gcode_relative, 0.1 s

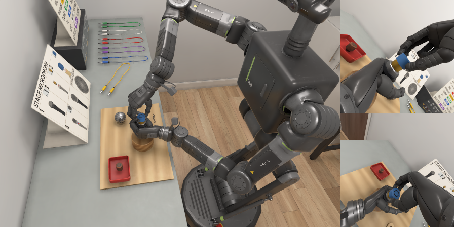R 483 -77 193, 0 0 -100, 93 37 0, 26, tips 16 25 124, 24 65 125, 6 66 125, -10 43 56, -22 42 51. L 515 -131 129, 50 -86 6, -86 -50 0, 9, tips 15 -16 124, 17 -41 87, 5 -38 71, -10 -34 65, -20 -32 63. Base. Camera 525 587 951, -16 -65 -74, -98 18 5

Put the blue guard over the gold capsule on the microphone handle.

T1 G91 G1 X0.0 Y-0.2 Z-2.4 A0.0 B0.0 C0.0 S10.8
T2 G91 G1 X0.0 Y0.0 Z0.0 A0.0 B0.0 C0.0 S10.3
